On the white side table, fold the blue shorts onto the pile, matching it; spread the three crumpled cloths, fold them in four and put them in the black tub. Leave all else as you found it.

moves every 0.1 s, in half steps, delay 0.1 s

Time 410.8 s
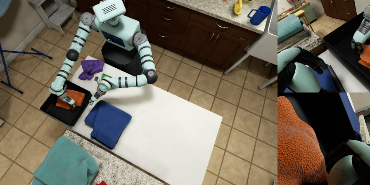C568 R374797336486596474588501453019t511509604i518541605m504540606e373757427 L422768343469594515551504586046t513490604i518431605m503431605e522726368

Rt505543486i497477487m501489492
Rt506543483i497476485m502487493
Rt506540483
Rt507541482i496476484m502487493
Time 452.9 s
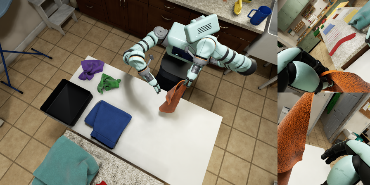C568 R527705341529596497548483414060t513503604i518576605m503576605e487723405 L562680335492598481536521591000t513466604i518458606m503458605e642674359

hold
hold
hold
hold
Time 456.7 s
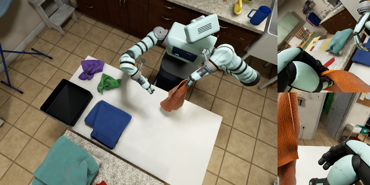C568 R521711342552585511540487409030t513518604i518560605m503561605e483730408 L565679334478596486580527554000t513465604i518458605m503458605e653687349

R497510502509502489500 L507496503498528504500
R498510504509504489500 L507496500498528504500
R500508503508504487500 L507496500498528501500
R500508503506504488500 L506496501500530503500
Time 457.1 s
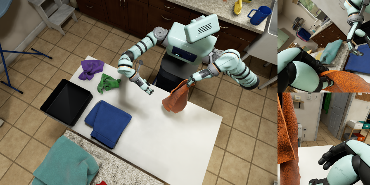C568 R520714342559579515536490407030t513518605i518561605m503561605e482733409 L567679334474596489588529538000t513465604i518458605m503458605e654692346

R500510503506504488500 L504498502500530503500
R500510503506506488500 L506498501500530503500
R502508503506506488500 L506496501500528503500
R502508503506506488500 L506496501501528504500
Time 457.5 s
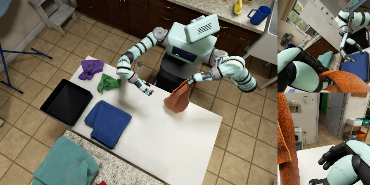C568 R520716342567573516532491406030t513518605i518561605m503561605e481737410 L567679334470595495594531517000t513465604i518458605m503458605e654696343

R502508503506506488500 L504498502501528504500
R502508503506504488500 L504498502500528503500
R502508503506504488500 L504498502500528503500
R502508503506506488500 L504496502501528504500
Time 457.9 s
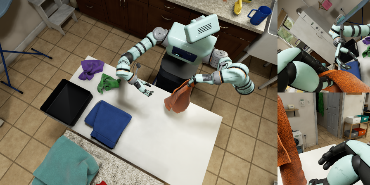C568 R521718342574566516527493404030t513518605i518561605m503561605e480741412 L568679334466594502594534497000t513465604i518458605m503458605e651700341

R504510505507504490500 L506498501500526503500
R505508504506504491500 L504498502500526503500
R505506504505504489500 L504496502501526502500
R505506504505504489500 L504496502501524502500
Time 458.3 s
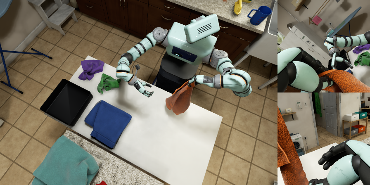C568 R522720343579559517524496403030t513518605i518561605m503561605e480745413 L569679334465593510591536478000t513465604i518458605m503458605e648702340

R505506504506504491500 L504498502500522503500
R507504503506504491500 L502498503500522503500e469514495
R507506503504504492500 L504498502500520503500e460516492
R507506503504504492500 L501498502500518503500
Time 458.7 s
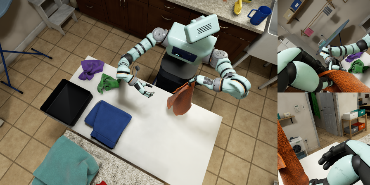C568 R523722343583553516520498402030t513518605i518561605m503561605e480748414 L569679334465593515585538464000t513465604i518458605m503458605e642704339

R508504504504504492500 L501498502500518503500
R508504504504504492500 L504498505500518500500e463510500
R507502503503502493500 L504496505500514500500e456512497
L500498500500508500500
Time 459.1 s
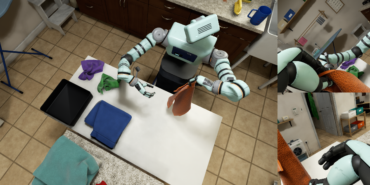C568 R525723343587547516518500402030t513518605i518561605m503561605e479752415 L569679334466592520580539454000t513465604i518458605m503458605e635706339

hold
hold
hold
hold
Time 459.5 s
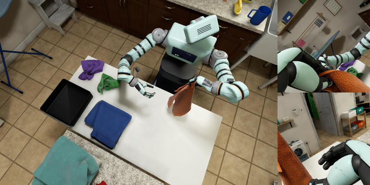C568 R525723343587547516518500402030t513518605i518561605m503561605e479752415 L569679334467592520579539453000t513465604i518458605m503458605e635706339

hold
hold
hold
hold
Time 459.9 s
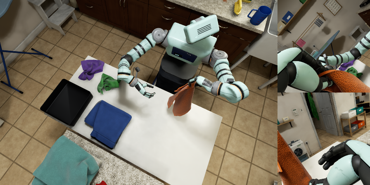C568 R524724343587547516518500402030t513518605i518561605m503561605e479752415 L569679334467592520579539453000t513465604i518458605m503458605e635706339

hold
hold
hold
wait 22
R513498508500500497500
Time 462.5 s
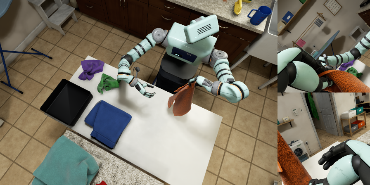C568 R525723343587547516518500402030t513518605i518561605m503561605e479752415 L569679334467592520579539453000t513465604i518458605m503458605e635706339

R525500511501500494500
R534502513501498494500
R538500515503496493500
R542500517501496492500e515524494
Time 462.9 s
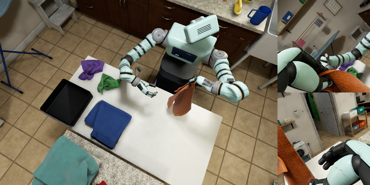C568 R530724345588544517519500402030t513518605i518561605m503561605e480755415 L569679334467592520579539453000t513465604i518458605m503458605e635706339

R541502515501498492500
R535500514501498492500
R529500513501498494500
R517498507
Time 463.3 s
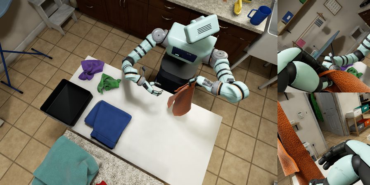C568 R538725348591538519521500402030t513518605i518561605m503561605e482759415 L569679334467592520579539453000t513465604i518458605m503458605e635706339

hold
hold
hold
R515496497500496497500
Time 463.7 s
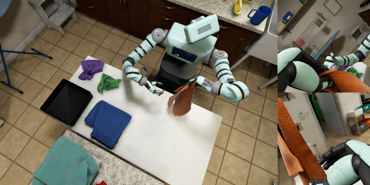C568 R540725348591537520521500402030t513518605i518561605m503561605e482760415 L569679334467592520579539453000t513465604i518458605m503458605e635705339

R527494490503492493500
R535494484503490490500 L502498503
R539494482503488490500
R540494481502488489500
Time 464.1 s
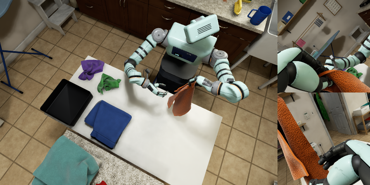C568 R546724345591532527528501404030t513518605i518561605m503561605e487759410 L569679334467592520579539453000t513465604i518458605m503458605e635706339

R543496481503488488500
R542498482505488489500
R539498486503490490500
R541502495501494494500
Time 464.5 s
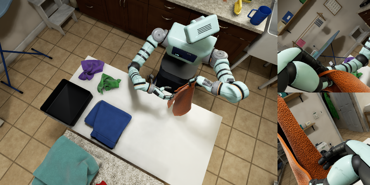C568 R555724341590523536537501407030t513518605i518561605m503561605e495760403 L569679334467592520579539453000t513465604i518458605m503458605e635706339

R542504507
R543504518e519522499
R542508524
R536508526
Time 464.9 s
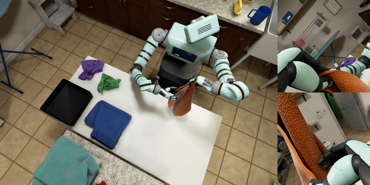C568 R566726344590523537538500407030t513518605i518561605m503561605e499764403 L570679334467592520579539453000t513465604i518458605m503458605e635706339

R529508523
R516504515
hold
hold
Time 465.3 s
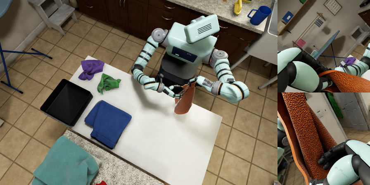C568 R569727346590523537538500407030t513518605i518561605m503561605e499766404 L570679334467592520579539453000t513465604i518458605m503458605e635706339

hold
hold
hold
hold
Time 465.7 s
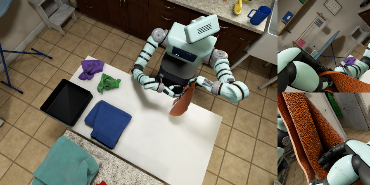C568 R569727346590523537538500407030t513518605i518561605m503561605e499766404 L570679334467592520579539453000t513465604i518458605m503458605e635706339

hold
hold
hold
hold
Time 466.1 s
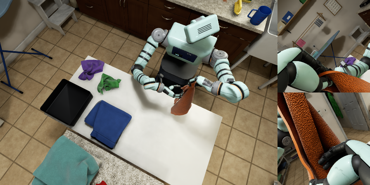C568 R569727346590523537538500407030t513518605i518561605m503561605e499766404 L570679334467592520579539453000t513465604i518458605m503458605e635706339

hold
hold
hold
hold
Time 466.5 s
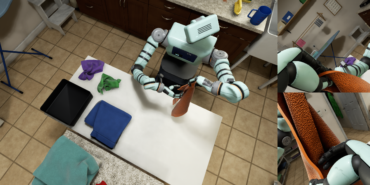C568 R569727346590523537538500407030t513518605i518561605m503561605e499766404 L570679334467592520579539453000t513465604i518458605m503458605e635706339

hold
hold
hold
hold
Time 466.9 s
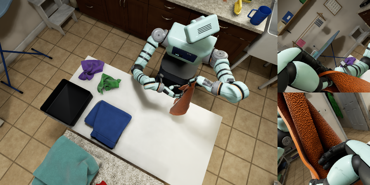C568 R569727346590523537538500407030t513518605i518561605m503561605e499766404 L570679334467592520579539453000t513465604i518458605m503458605e635706339

hold
hold
hold
hold
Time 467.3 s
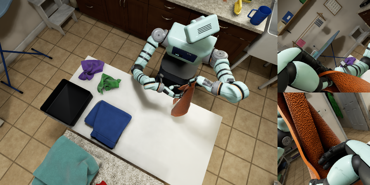C568 R569727346590523537538500407030t513518605i518561605m503561605e499766404 L570679334467592520579539453000t513465604i518458605m503458605e635706339

hold
hold
hold
hold
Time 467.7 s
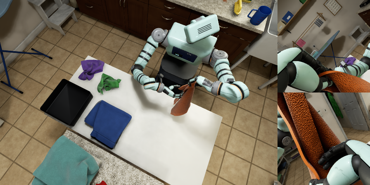C568 R569727346590523537538500407030t513518605i518561605m503561605e499766404 L570679334467592520579539453000t513465604i518458605m503458605e635706339

hold
hold
hold
hold
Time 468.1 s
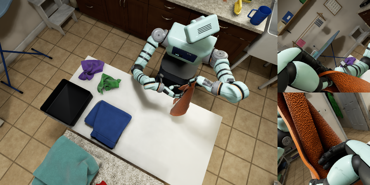C568 R569727346590523537538500407030t513518605i518561605m503561605e499766404 L570679334467592520579539453000t513465604i518458605m503458605e635706339

hold
hold
hold
hold
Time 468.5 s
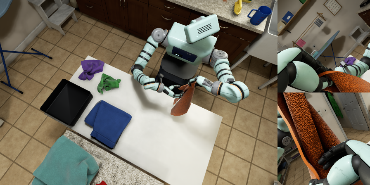C568 R569727346590523537538500407030t513518605i518561605m503561605e499766404 L570679334467592520579539453000t513465604i518458605m503458605e635706339

hold
hold
hold
hold
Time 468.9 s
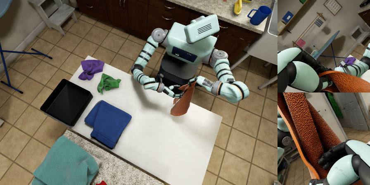C568 R569727346590523537538500407030t513518605i518561605m503561605e499766404 L570679334467592520579539453000t513465604i518458605m503458605e635706339

hold
R487496499500496500500t500504500i500497500m500496500
R476494498500492500500t500508498i500496499m500498499
R468492496500488500500t502523493i499486497m500493498
